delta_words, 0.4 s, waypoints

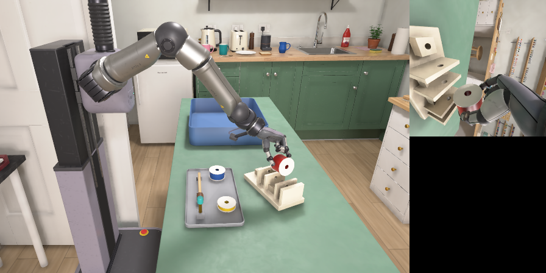R 235 453 782, 28 72 -63, 91 1 42, 34, tips 13 8 105, 13 70 105, 5 38 53, -8 36 47. Base. Camera 583, 0 43 90, 100 1 0

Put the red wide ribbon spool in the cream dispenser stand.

R left 1 down 14 away 1 cw 1 tipright 1 close 15t501517498i501484498r500500500 B500500500
